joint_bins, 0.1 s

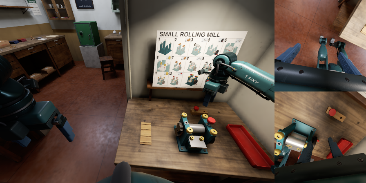R joints 67 64 -57 91 -100 108 -6, 450 -417 189, -10 -5 -99, 48 -88 -1, 45. L joints 142 61 -124 138 -64 82 -112, 290 221 270, -1 0 -100, 0 -100 0, 110. Torso joints 431. Base. Camera 115 -10 552, 78 -9 -61, -12 -99 0

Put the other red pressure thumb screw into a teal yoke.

129 126 125 125 123 125 90 105 128 128 128 128 128 128 128 255 128 128 128 128
